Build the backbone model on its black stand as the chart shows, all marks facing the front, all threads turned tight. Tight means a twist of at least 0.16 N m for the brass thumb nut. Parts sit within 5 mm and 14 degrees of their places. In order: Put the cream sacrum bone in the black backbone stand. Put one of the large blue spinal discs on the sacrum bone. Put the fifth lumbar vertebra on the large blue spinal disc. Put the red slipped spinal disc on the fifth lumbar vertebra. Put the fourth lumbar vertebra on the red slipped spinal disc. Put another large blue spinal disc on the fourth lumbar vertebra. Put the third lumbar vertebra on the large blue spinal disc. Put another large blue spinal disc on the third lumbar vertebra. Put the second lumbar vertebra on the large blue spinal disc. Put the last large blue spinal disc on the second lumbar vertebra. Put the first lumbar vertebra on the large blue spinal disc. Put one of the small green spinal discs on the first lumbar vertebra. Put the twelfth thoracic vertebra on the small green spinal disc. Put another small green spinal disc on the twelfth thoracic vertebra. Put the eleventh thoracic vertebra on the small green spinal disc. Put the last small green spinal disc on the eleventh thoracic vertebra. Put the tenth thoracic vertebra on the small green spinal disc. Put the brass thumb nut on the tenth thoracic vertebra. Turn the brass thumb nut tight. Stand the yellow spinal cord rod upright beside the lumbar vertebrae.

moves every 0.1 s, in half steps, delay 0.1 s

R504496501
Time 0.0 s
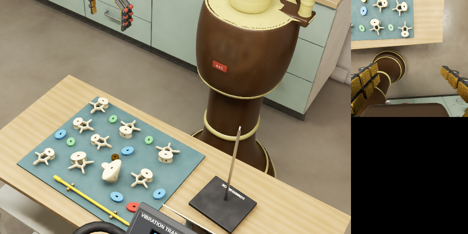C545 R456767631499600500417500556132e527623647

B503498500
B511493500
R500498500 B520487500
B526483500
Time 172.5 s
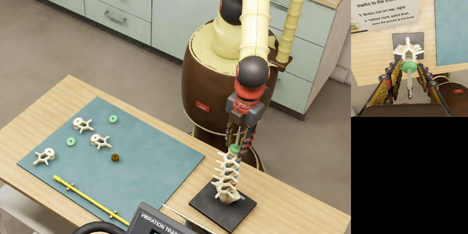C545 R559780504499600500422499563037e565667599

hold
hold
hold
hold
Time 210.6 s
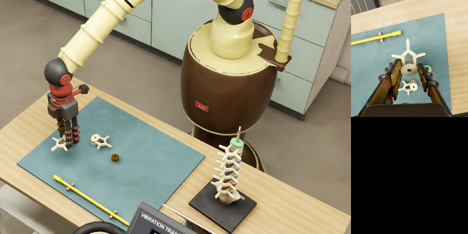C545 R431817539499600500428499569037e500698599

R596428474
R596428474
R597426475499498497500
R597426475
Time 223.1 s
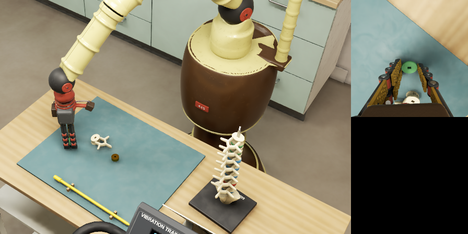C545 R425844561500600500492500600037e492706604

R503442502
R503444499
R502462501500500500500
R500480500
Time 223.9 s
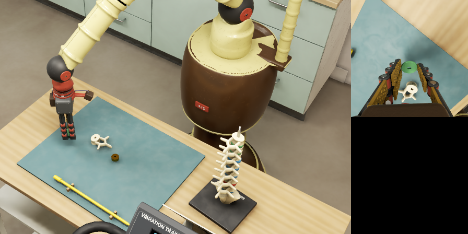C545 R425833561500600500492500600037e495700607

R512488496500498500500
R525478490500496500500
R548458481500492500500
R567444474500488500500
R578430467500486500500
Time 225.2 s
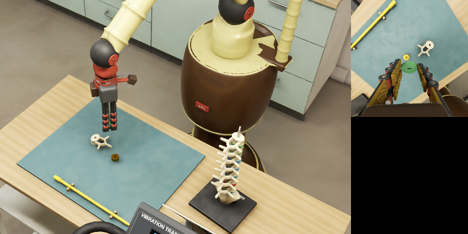C545 R463802545499600500469500595037e525675609

R585428465501486498500
R586428463501486498500
R587428466499484497500
R585426465499484497500
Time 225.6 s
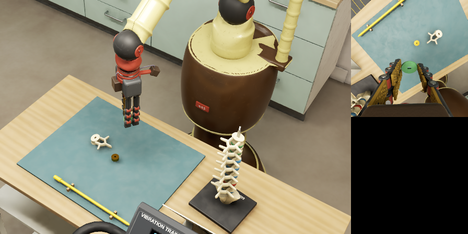C545 R481788537499600500459499591037e537668611

R584426466499484497500
R585426465501484498500
R585426465500484500500
R583426464500486500500
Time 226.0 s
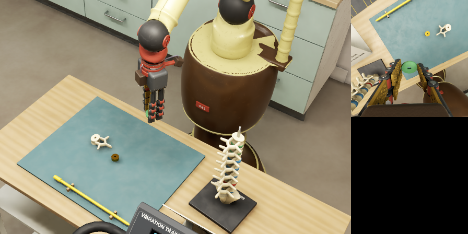C545 R498774530499600500449500586037e546663614

R584428466499486497500
R584428466499484497500
R585430465499484497500
R589434462501484498500
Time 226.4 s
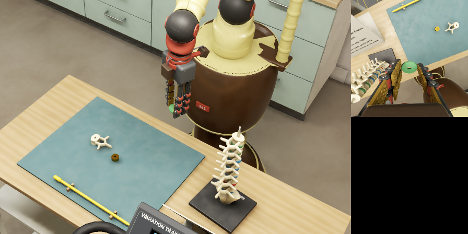C545 R516760523499600500440499580037e553660616

R593444460501484498500
R598456459498484499500
R601468458498484499500
R603482459499484497500
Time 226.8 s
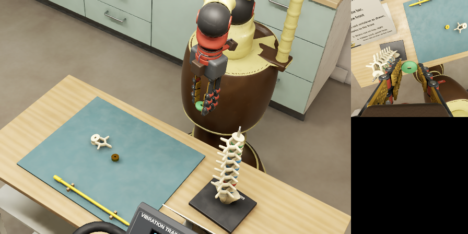C545 R535748514499600500431499573037e559659615

R600494460499484497500
R584508466499486497500
R563514477498490499500
R535522490498494499500
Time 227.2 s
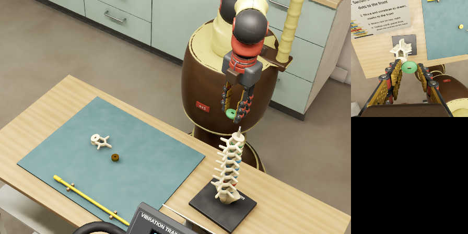C545 R556748505499600500423499564037e565662608

R516526498
R503526502
R499524502
R499520502
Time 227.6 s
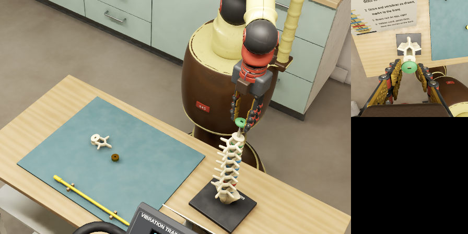C545 R560753504500600500422500563037e565662607

R499516504
R499508504
hold
hold
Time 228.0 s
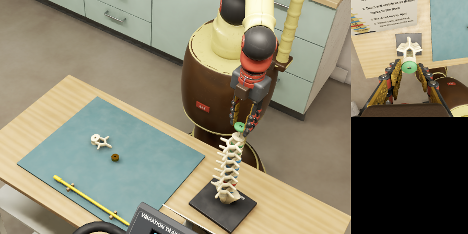C545 R560757504500600500422500563037e565663606

hold
hold
R498496503
R496496507
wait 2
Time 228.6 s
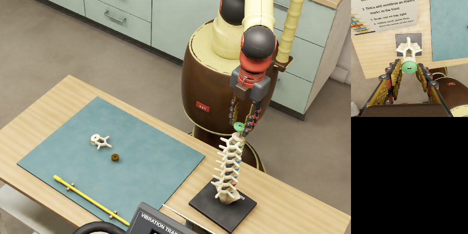C545 R559757504500600500422500563037e565663606

hold
hold
R501508503
R501522503
R501532503
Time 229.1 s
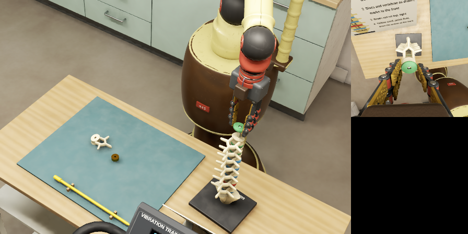C545 R559758504500600500422500563037e565663606

R502532501
R501526503
R499518504500500500514
R499508504
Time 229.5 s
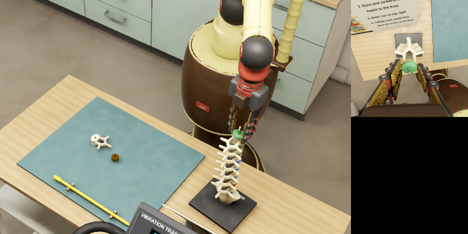C545 R559765504500600500422500563037e565664605

hold
hold
hold
hold
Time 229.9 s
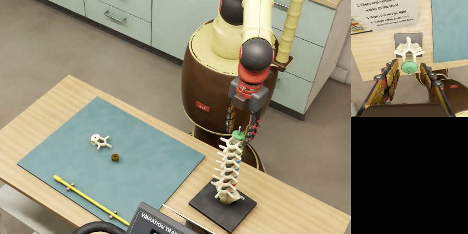C545 R559766504500600500422500563051e565665604

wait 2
R508492513
R519484526
R533474548
R541468565
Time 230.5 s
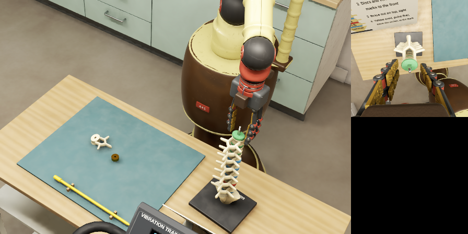C545 R561765506500600500422500563051e566664606

R526478577
R496498579
R460526576501500498500
R436542573501498498500
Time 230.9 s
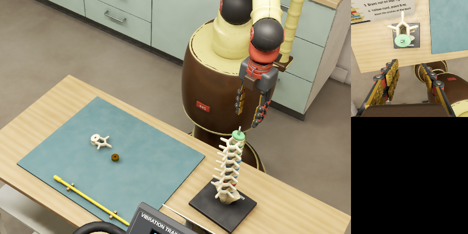C545 R566762520499600499422500563051e568659620

R421550570501494498500
R417550565500488500500
R414550559502480501500
R411550549502472501500
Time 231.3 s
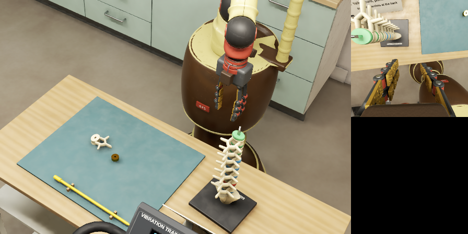C545 R551772533501600499420501559051e564657628

R407548540502466501500
R407546533500462500500
R410542528499460502500
R413542527501458503500
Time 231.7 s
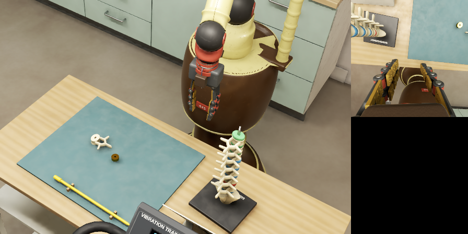C545 R531783542501600500407501537051e558659626

R414542525501458503500
R413542524499458502500
R411542523499460502500e455514466
R411542523499460502500
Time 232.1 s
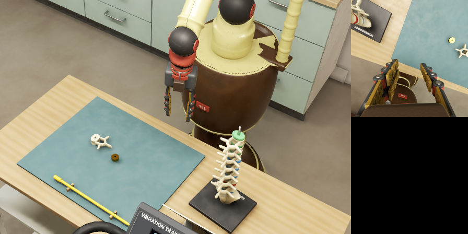C545 R515791546501600500401501512051e553662623

R411542523501458503500
R412544526501458503500
R413542524499458502500
R413542524499460502500
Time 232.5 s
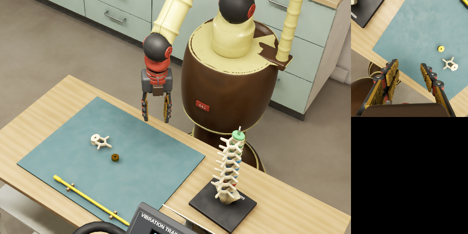C545 R495802551501600500402501480051e540666617

R413542524499460502500
R413542524499458502500
R414542523499458502500
R413544524501458503500
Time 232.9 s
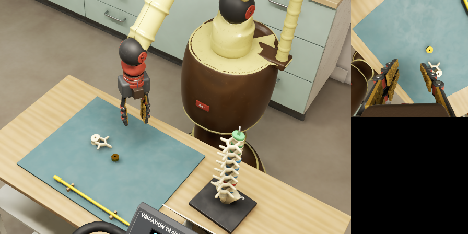C545 R478811556501600500411501454051e529672613

R411542523501460503500
R412542522499460502500
R415544521499460502500
R419546521499458502500
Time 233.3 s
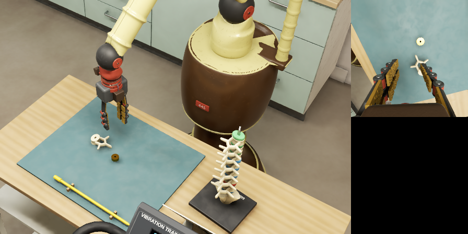C545 R462819560501600500425501433051e519678611

R434550517499460502500
R452552512499464502500
R474544507501474503500
R489530502499484504500
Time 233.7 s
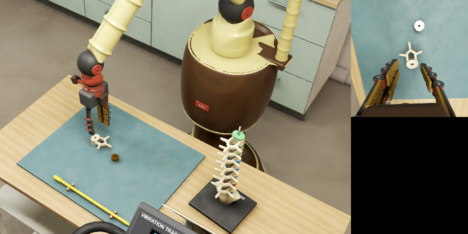C545 R448830564502600500446501416051e508687609

R498512499498492503500
R501502498499496502500
R500496500
hold
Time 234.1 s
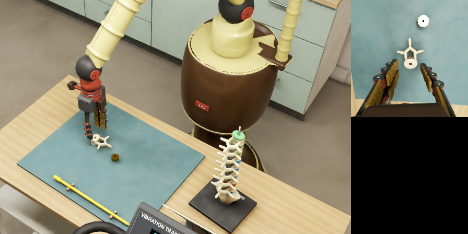C545 R447834564500600500453500412051e506690608

hold
hold
R504496501
R506496499
hold
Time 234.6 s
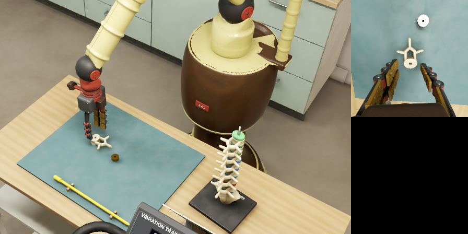C545 R447834564500600500453500412051e506690608

hold
hold
R501508498e496520495
R501520498
R501534498
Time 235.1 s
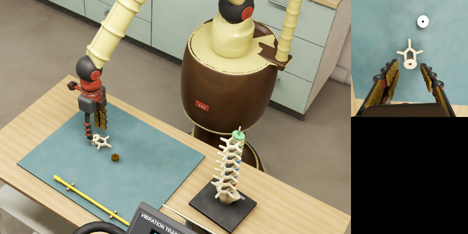C545 R447834564500600500453500412051e506691608

R499534497
R503534499
R503522502
R502508501
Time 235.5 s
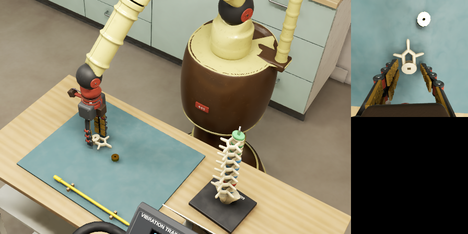C545 R447842563501600500453500412051e503696606

hold
hold
R502496501500500500480
hold
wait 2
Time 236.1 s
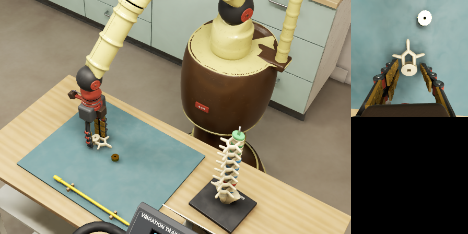C545 R447844563501600500453500412051e503697606

hold
hold
hold
hold
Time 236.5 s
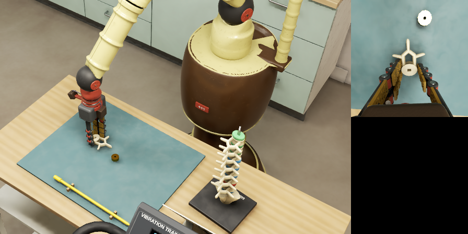C545 R447844563501600500453500412035e503697606

hold
R502486501
R502474501
R502452501
R503442502
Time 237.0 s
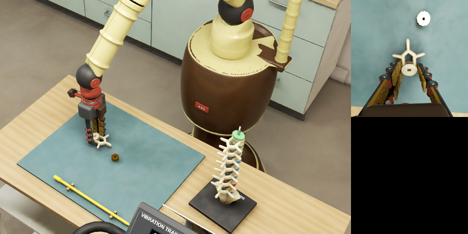C545 R446841563500600500453500412035e504695606

R502446501
R503464499
R501480498
hold
